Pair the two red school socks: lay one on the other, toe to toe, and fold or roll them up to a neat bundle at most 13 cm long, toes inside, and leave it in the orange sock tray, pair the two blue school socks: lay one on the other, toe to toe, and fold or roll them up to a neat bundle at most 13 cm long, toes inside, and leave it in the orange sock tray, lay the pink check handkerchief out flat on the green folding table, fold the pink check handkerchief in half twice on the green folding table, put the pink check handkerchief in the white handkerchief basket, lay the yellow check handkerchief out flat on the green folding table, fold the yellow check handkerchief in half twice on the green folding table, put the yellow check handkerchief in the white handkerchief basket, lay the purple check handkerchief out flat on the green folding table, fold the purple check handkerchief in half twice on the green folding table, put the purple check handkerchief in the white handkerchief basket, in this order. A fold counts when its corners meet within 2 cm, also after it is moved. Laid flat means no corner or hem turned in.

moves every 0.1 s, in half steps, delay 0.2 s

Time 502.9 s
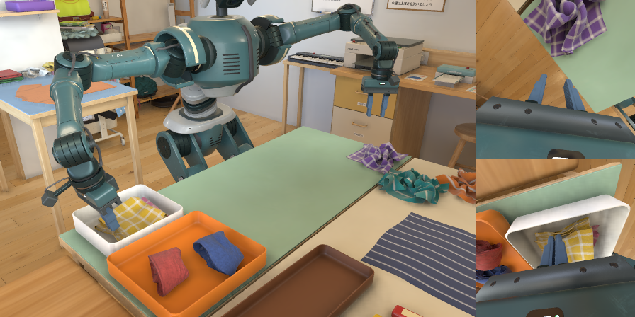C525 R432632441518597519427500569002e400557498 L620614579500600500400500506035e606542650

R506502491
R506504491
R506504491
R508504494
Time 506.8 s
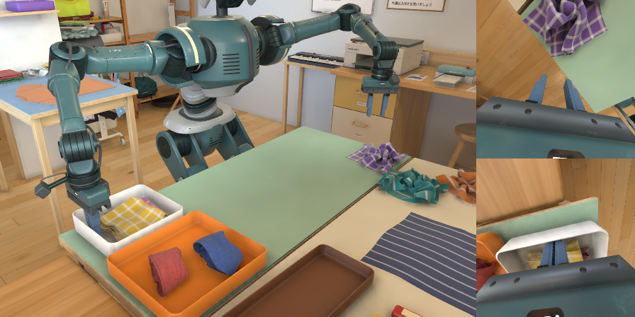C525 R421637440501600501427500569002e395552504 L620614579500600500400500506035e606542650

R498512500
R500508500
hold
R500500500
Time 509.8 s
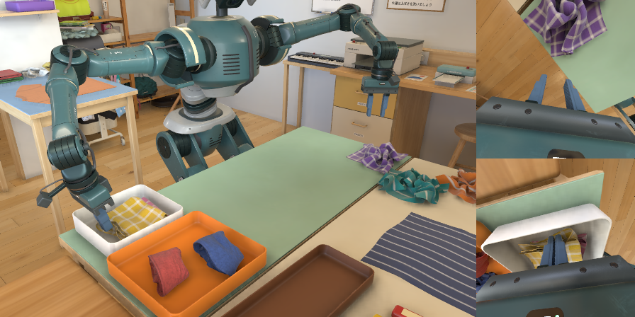C525 R426636446518597518427500568002e397554502 L620614579500600500400500506035e606542650

hold
R500500500499504498505
R502500499497506497506
R502500499493508496500
R504500499493510496500
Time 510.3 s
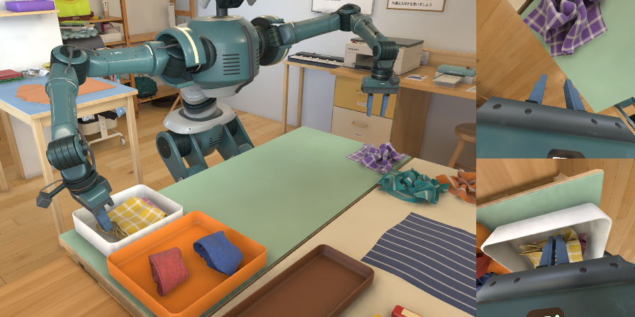C525 R426636446519597518428501570006e397554502 L620614579500600500400500506035e606542651

R504500499493512494500
R505500497493512494504
R505500495491512496500
R505500497491512496500
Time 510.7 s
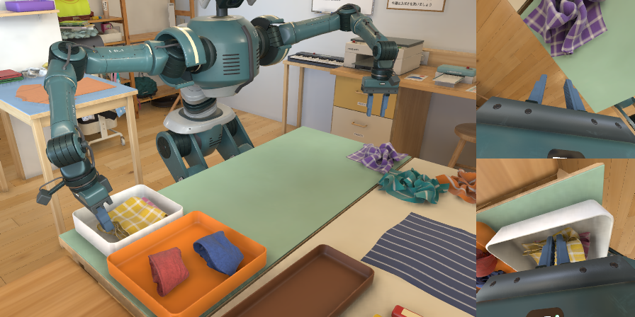C525 R427636446523597513433506574006e395552504 L620614579500600500400500506035e606542651

R503500497493512494500
R503500495493512494506
R503500495493512496500
R505500495493512496504
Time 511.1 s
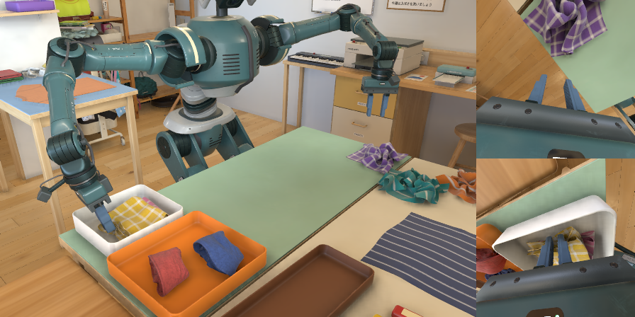C525 R428637445527596505441513579010e393550507 L620614579500600500400500506035e606542651

R505500495493512496500
R505500495493512496504
R506500493493512496500
R506502491495512497500
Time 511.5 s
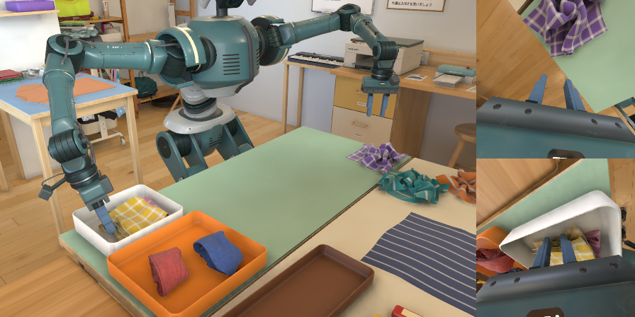C525 R429637444530595496450520584024e392548509 L620614579500600500400500506035e606542651

R508506492497508497500
R508510492
hold
R500502498500500500503
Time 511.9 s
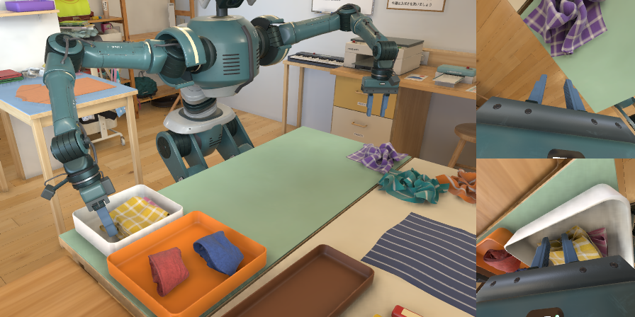C525 R431637442532594490456524587024e392548509 L620614579500600500400500506035e606542651

R500500500
hold
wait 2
R502500499
R505500497
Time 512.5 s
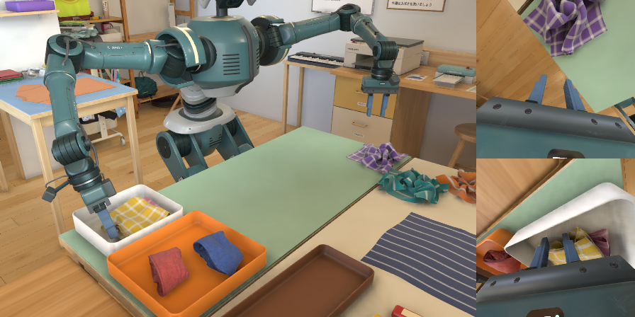C525 R431638442532594490456524587027e392548508 L620614579500600500400500506035e606542651

R507500496
R508498494
R506494493
R506492493
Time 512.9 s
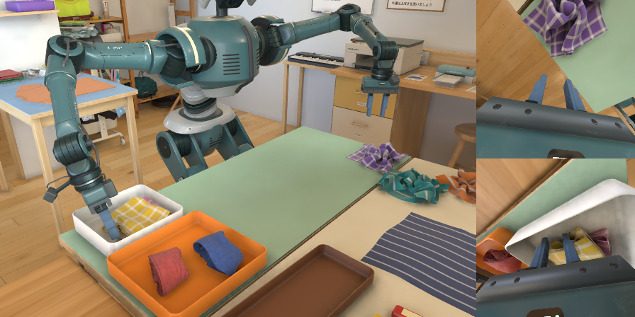C525 R432638441532594490456524587027e392549508 L620614579500600500400500506035e606542651

R508490494
R508490494
R506490493
R506492493
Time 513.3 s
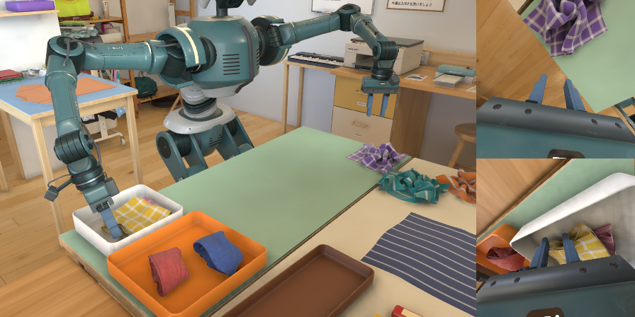C525 R434636439532594490456524587027e393549507 L620614579500600500400500506035e606542651

R508494492
R510496492
R511498490
R511502490
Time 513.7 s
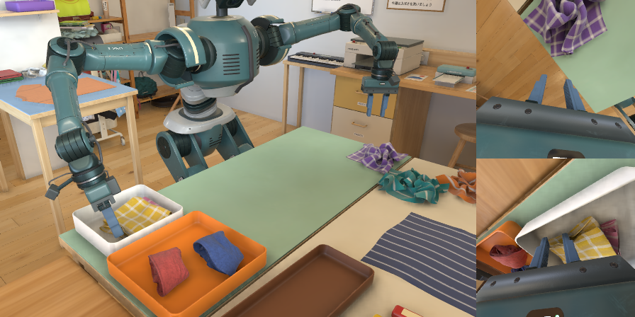C525 R436634438532594490456524587027e393549507 L620614579500600500400500506035e606542651

R508504492
R506506493
R503506495
R503504497
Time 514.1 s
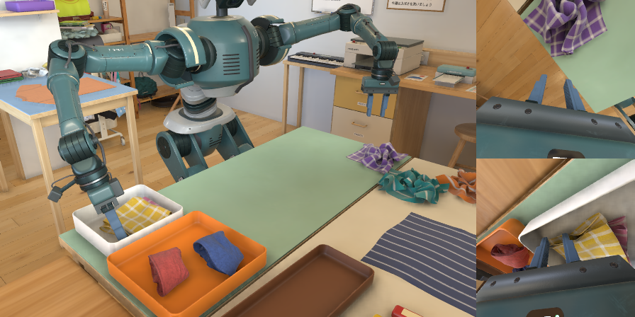C525 R438635436532594490456524587027e395551505 L620614579500600500400500506035e606542651

R502502499
hold
hold
R493498494
R486492488
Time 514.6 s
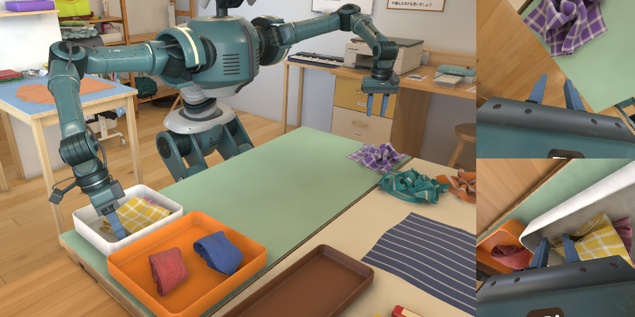C525 R438636435532594490456524587027e395552504 L620614579500600500400500506035e606542651

R485482488
R484472490
R485466494501498502500
R485466500503496503500
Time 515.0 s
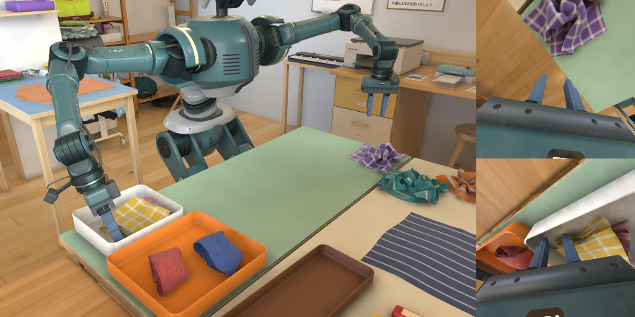C525 R436634433532594490456524587027e395552504 L620614579500600500400500506035e606542651

R486470505505490505500
R484478506506486508500
R483482508508484510500
R483484512508484510500e501506496
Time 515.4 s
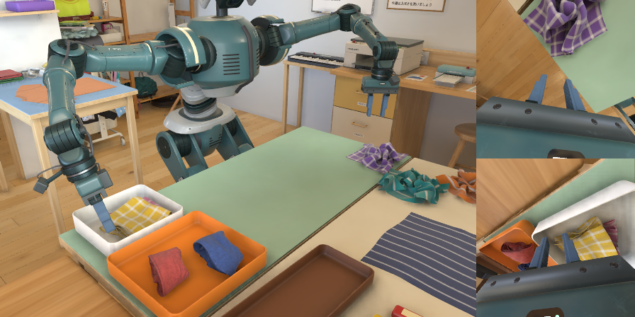C525 R433627433531595492454522586027e395550505 L620614579500600500400500506035e606542651

R480486514508484510500e500504500
R480488515506484508503e500500498
R479492519508484508500e497502503
R477492519508484510500e497502503
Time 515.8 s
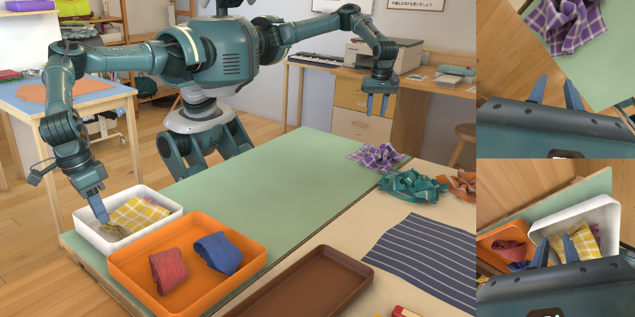C525 R429623435523597502441513580027e395551505 L620614579500600500400500506035e606542650

R477494519506484510500e500494500
R479496519506486508500e499490504
R483498518505490505500e497494503
R486500513503494505500e497496503
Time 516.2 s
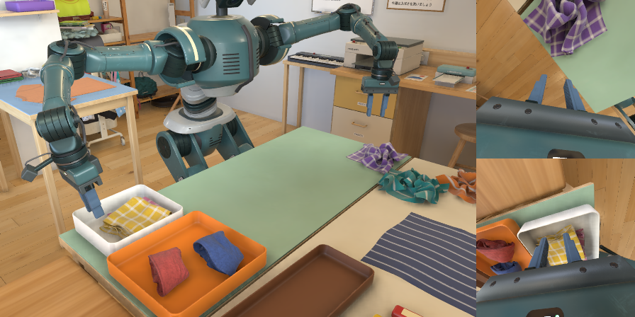C525 R424621440516598509431504573030e394551505 L620614579500600500400500506035e606542650

R492500506503496503500e500500502
hold
R500500500500500500500
hold
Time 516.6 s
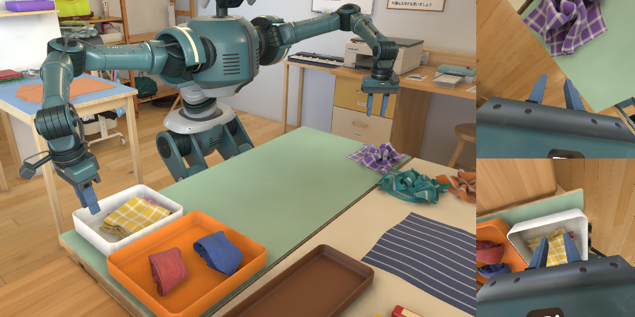C525 R421621442512599512427500569030e394550506 L620614579500600500400500506035e606542650

hold
R501500504498494500500
R502502509497486497503
R501502513493480496500
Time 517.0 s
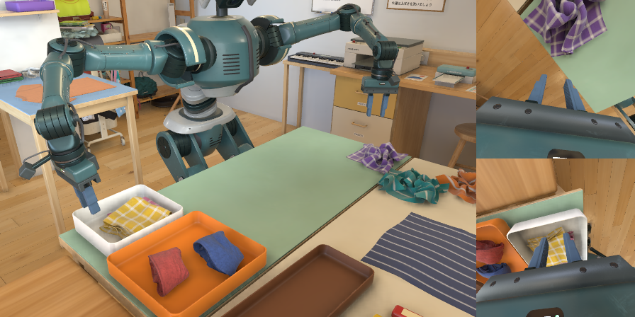C525 R420621442512598513427500569030e394550506 L620614579500600500400500506035e606542650

R502504515491474494504
R504506516489468493500
R503508513489466493500
R503512513489466495500
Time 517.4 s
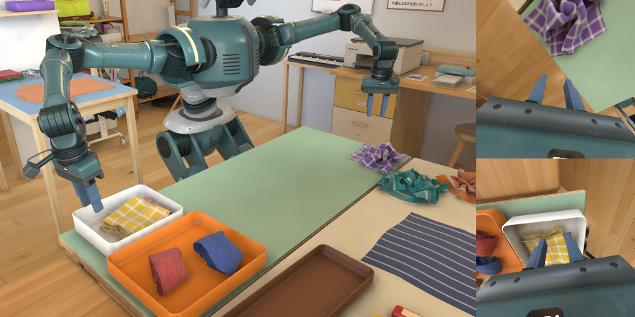C525 R421621444512599510420504560035e392547509 L620614579500600500400500506035e606542650

R503514511489466495505
R505518512489466493500
R506520510489466493500
R504522507489468493500
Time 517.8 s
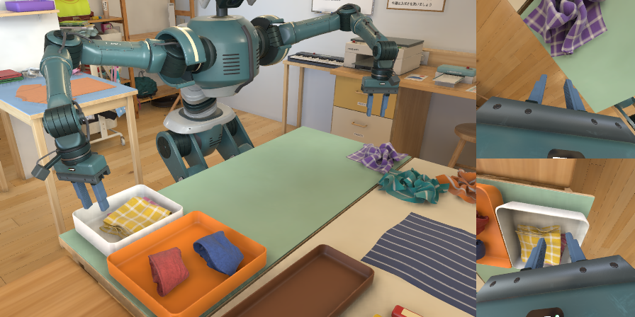C525 R422624448515599505407513534040e390546512 L620614579500600500400500506035e606542650

R505524505491468494504
R503528503491472496500
R504534501493478496500
R504540501497488497500e502516492
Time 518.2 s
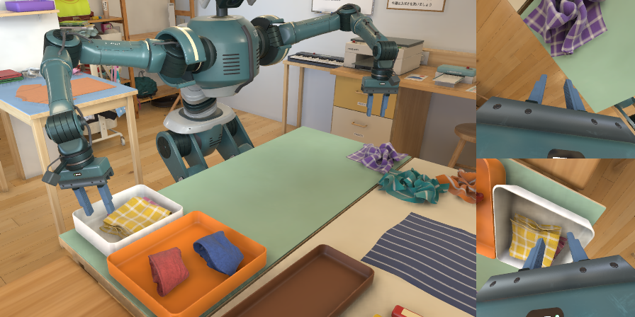C525 R423629450520598502402519508044e389546514 L620614579500600500400500506035e606542650

R502540500498496500500
R500526500
hold
hold
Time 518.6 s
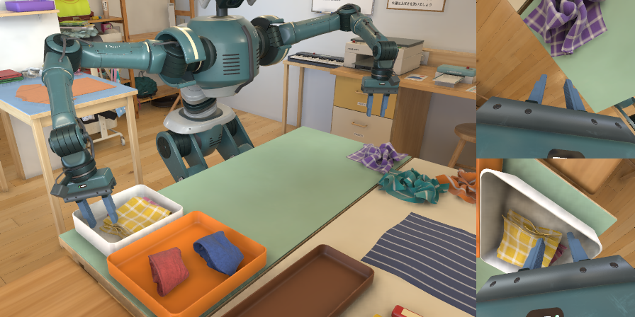C525 R424636450522598501402522497044e389549512 L620614579500600500400500506035e606542651

hold
R500502500501500502500
R500504500501500504500
R500504500500500506500
R500502500499500506500
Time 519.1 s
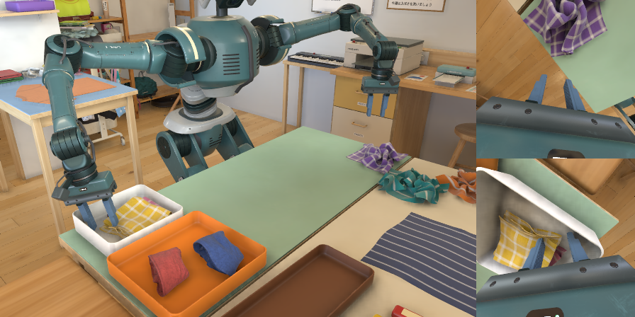C525 R424638450521598501402521497044e390549512 L620614579500600500400500506035e606542651

hold
hold
hold
R502500500500500500495
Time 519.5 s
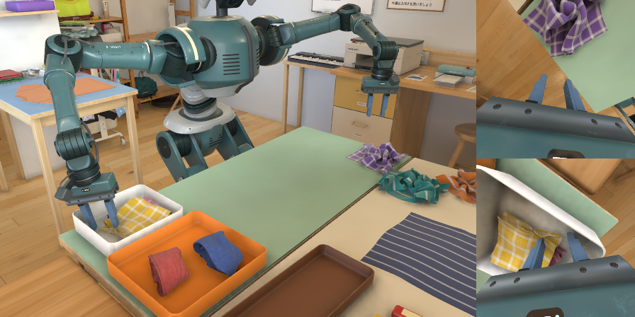C525 R424639450517599500402517497044e390549511 L620614579500600500400500506035e606542651

R504500501500500500490
R506500500
R506500500500500500495
R506500501
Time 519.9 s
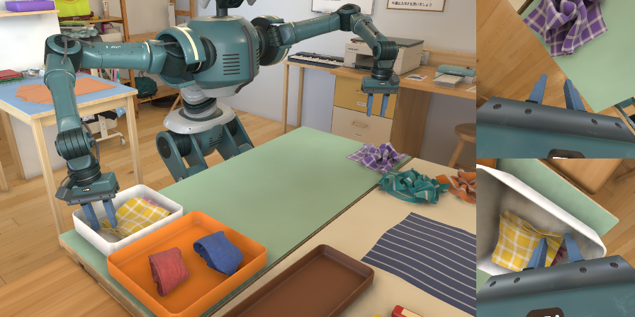C525 R424639450517599500402517497034e390549511 L620614579500600500400500506035e606542651

R506500501500500500494
R506498500
hold
R502500500
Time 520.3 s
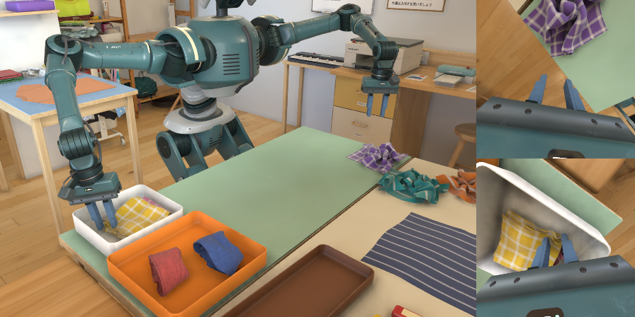C525 R425639450517599500402517497023e390549511 L620614579500600500400500506035e606542650

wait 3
R502500499500500500494
R502500499500500500490
R502502499
R502502499500500500494
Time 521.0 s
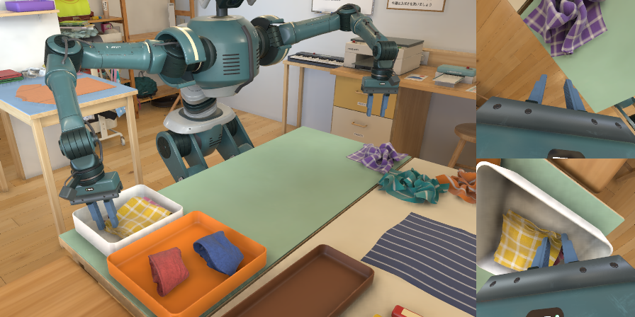C525 R426638450517599500402517497023e390549511 L620614579500600500400500506035e606542650

R502502499
R502502499500500500495
R502502499
R502502499
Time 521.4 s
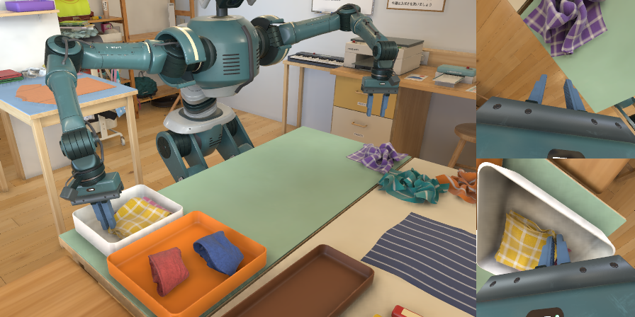C525 R427638450517599500402517497007e391549510 L620614579500600500400500506035e606542651

R502502499
hold
hold
hold
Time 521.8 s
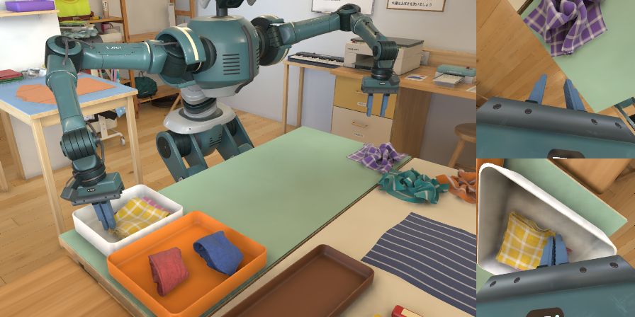C525 R427639449517599500402517497003e391549510 L620614579500600500400500506035e606542650

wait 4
R502496500
R502490500
R502486500
R500482500
R502478499
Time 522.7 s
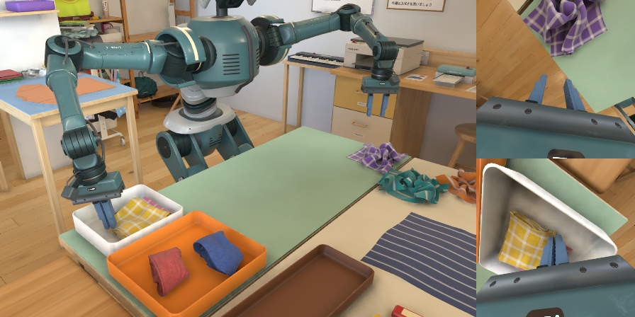C525 R427638449517599500402517497003e391549510 L620614579500600500400500506035e606542651

R502478499
R502480500
R502480499
R502482500
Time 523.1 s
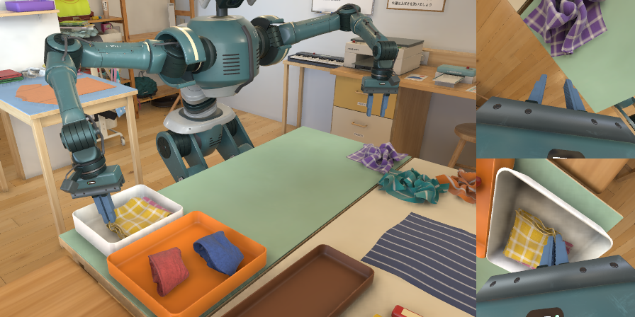C525 R428633449517599500401517497003e390548512 L620614579500600500400500506035e606542651

R502486500
hold
hold
R500500500
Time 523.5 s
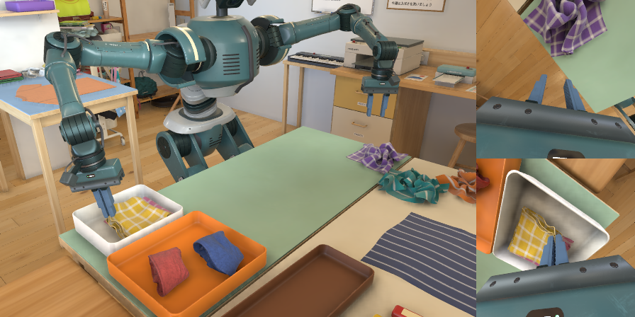C525 R428630449517599500402517497003e390547513 L620614579500600500400500506035e606542650

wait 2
R500496500
R502492500
R502486500
R502484500
